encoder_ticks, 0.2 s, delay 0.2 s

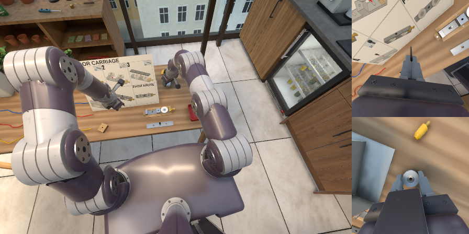R joints -3 80 -5 65 21 22 -41, 650 -129 33, 31 15 -94, 43 -90 0, 42. L joints -2 21 35 102 -4 1 130, 479 171 152, 34 -1 -94, -79 -55 -28, 4. Torso joints 851. Camera 5 -16 826, 43 -11 -90, -26 -97 0
2014,2953,1996,2790,2284,2299,1587,42,2020,2289,2445,3214,2002,2063,3523,4,851

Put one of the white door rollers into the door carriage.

1999,2781,2043,3025,2139,2183,1714,32,2020,2291,2442,3215,2005,2062,3519,0,851
